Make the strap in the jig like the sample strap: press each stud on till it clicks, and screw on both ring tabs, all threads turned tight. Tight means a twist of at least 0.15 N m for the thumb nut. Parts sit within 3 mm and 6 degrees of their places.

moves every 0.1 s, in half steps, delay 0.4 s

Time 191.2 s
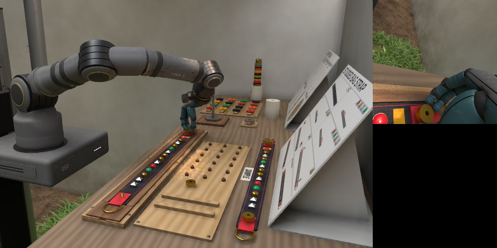C517 R500577513501600500447500585026t513520605i520558605m505559605e443518460

hold
hold
R499498498500500500500
hold
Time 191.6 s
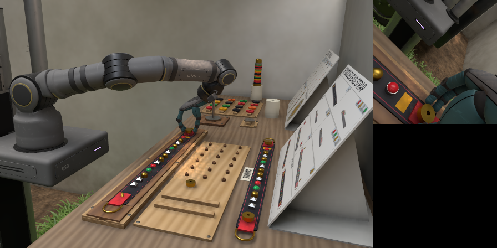C517 R500577513500600501406500535026t513520605i520558605m505559605e452527478

Rt500505500i500497500m500497500
Rt500506500i500495500m500495500
R497498499500502500500t500506500
R497500499500504500500t500506500i500495500m500495500
R497500499500508500500t500501499i500501500m500495500
R499500498500520500500t501507498i500498499m500498499
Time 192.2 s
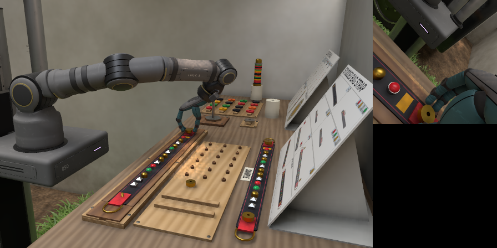C517 R500577513500600500405500532025t513521605i520558605m505558605e452527480

R499500498500538500500t501515495i499494498m500496497
R501500497500576500500t502520494i499492498m500494497
R499498498502610499500t502515496i499494499m500495498e461458395
R499498498502634499500t503515495i499493498m499494498
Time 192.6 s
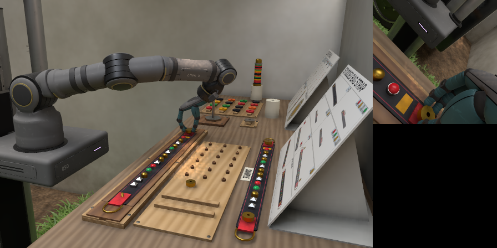C517 R499577513500600500406500534018t512524605i520554606m505554606e452527479

R499498498503642501500t503516494i498491497m499492497
R497498499503644501500t503518494
R497498499503644501500t502519493i498491497m500492496
R497498499502644499500m500492497
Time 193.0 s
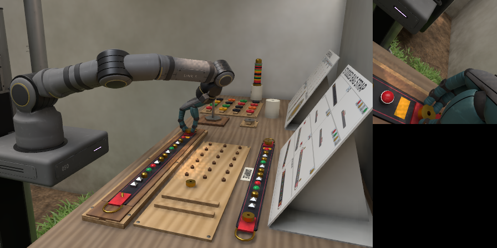C517 R500578513501600499425501566015t512526604i521554605m506554605e449523469

R498498501502644499500
R498500501500644500500
R497502499500638500500
R499500498499612498500
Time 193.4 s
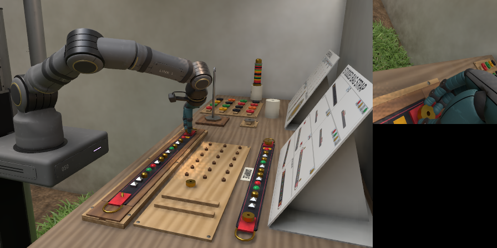C517 R499577513500600499498501600015t513526604i520554605m505553605e435510454

R501498497501584497500e458450615
R501498497501564497500
R501498497499558498500e475482585
R500498500498556501500
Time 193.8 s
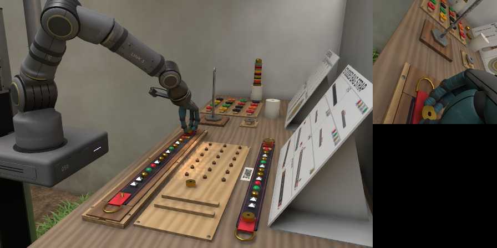C517 R499578513498600499574502568015t511526604i520553605m505554605e421490466

R500498500498558501500
R500498500500560500500
R502498499497562499500
R502498499497564499500
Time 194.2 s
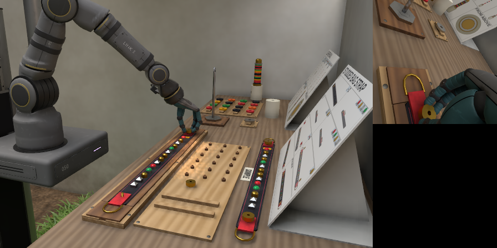C517 R499578513499600501596500528015t512527604i520554605m505554605e415483484

R502498499497578499500
R502498499498604501500
R502498499498626501500t504518494i498490497m500491496
R502498499498640501500
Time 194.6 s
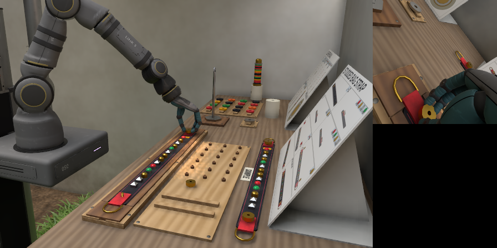C517 R499578513499600501600501494015t512527604i520554605m505554605e413482496

R500498500497644499500
R500500500498644501500
R500500500498644501500
R500500500501644502500
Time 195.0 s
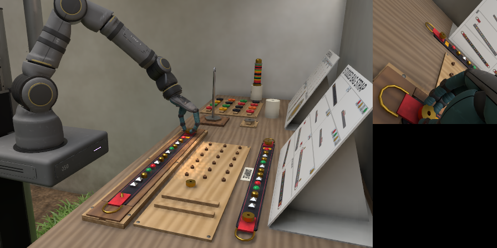C517 R499578512499600501581501442015t512526604i520554605m505554605e415486506

R500500500501644502500
R500500500501642502500
R500500500501616502500
R498500501501572502500
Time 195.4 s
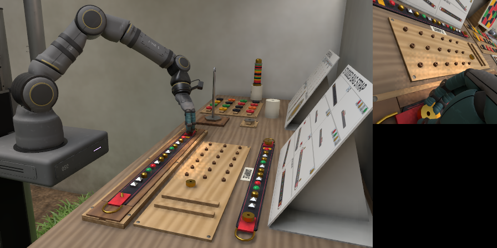C517 R499577513501600500510500401015t513526605i520554605m506553605e426497517

hold
hold
hold
Rt501519493i499491497m499492497
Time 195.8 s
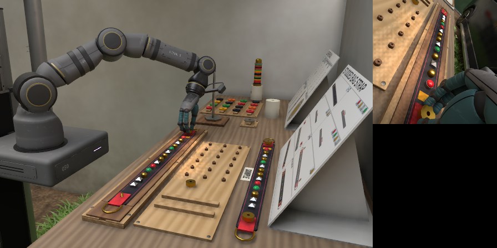C517 R499577513501600500435500424015t513526605i520554605m506553605e440513516

Rt501510498i499495499m500496499
R499498498501496502500t501500500i499500500m501500500
R499496498500472500500t500499500i500501500m500501500
R499496498500430500500t500499500i500501500m500502500
R499496498502392499500t500498500i500502500m500502500
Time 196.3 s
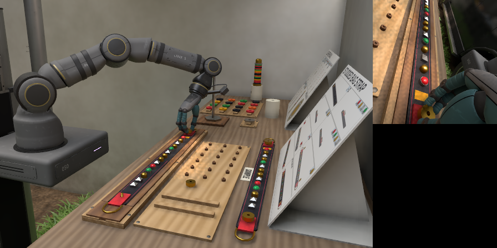C517 R499578513500600500425500434015t514526605i520554605m505553605e442516515

R499496498500372500500t500498500i500503500m500503500
R499496498500364500500t500497499m500503499
R497496499499362498500t500497500m500501500
R497498499500362500500t499498500m500501500
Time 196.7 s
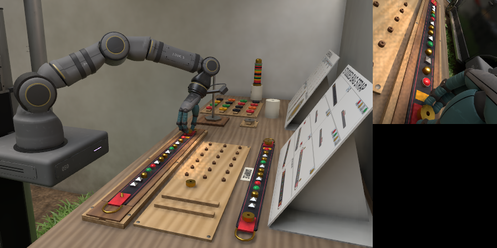C517 R499577513500600500435500424019t514524605i520556605m506555605e440513516

R497498499500364500500
R500498500500364500500
R500498500500364500500
R497500499501370497500
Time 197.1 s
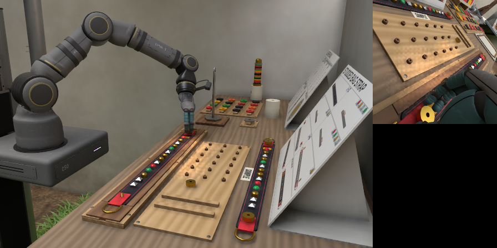C517 R499577513500600500506500400025t514521605i520558605m506558605e426498517

R497500499502382499500
R497500497502394499500
R501498497502408499500
R502498495501422497500
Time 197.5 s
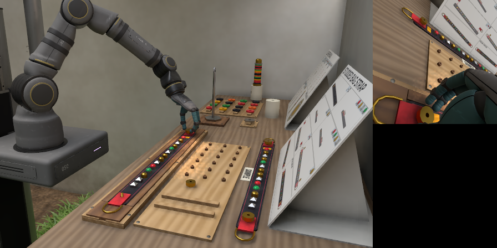C517 R499577513499600500576501435026t513520605i520559605m506558605e415486508

R502498495501432497500e517500424
R502498495502438499500
R503498497503432501500e528516407
R504498499503416501500
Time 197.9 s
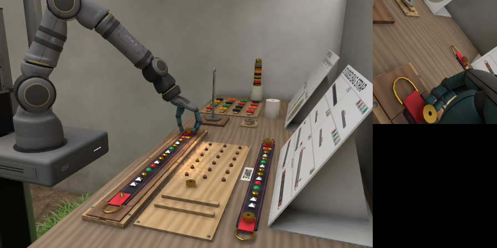C517 R499577513499600500600501496026t513520605i520559605m506559605e412482497

R504494501504402501500
R504492501504386501500
R506490498506376500500
R505494496504368501500e576598422
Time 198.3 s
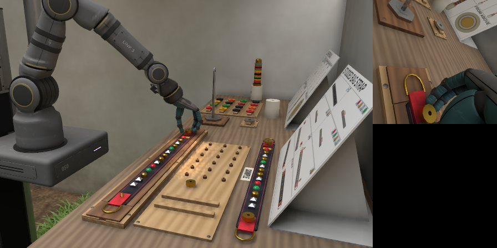C517 R499578512499600498594501535026t513520605i520559605m506559605e415483484

R504496494504364501500
R501500497503364501500
R501502497503364501500
R499502498501364502500
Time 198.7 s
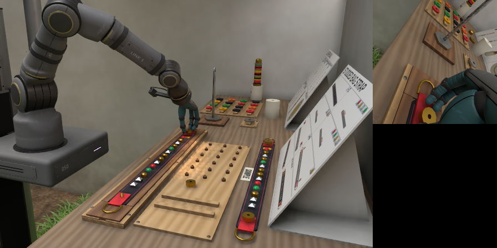C517 R499577513500600498555502583026t513520605i520559605m506559605e424493463

R499502496499364503500
R499502498499364503500
R497502499499370503500
R497500499499406503500
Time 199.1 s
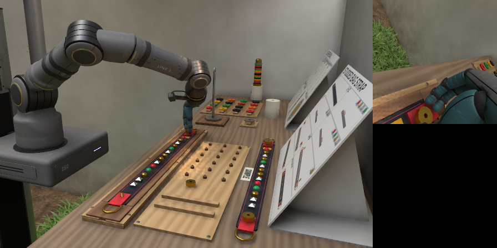C517 R500577513501600500478500598026t513520605i520559605m506559605e438509459

R496498499499448503500
R497498497
hold
R499500498
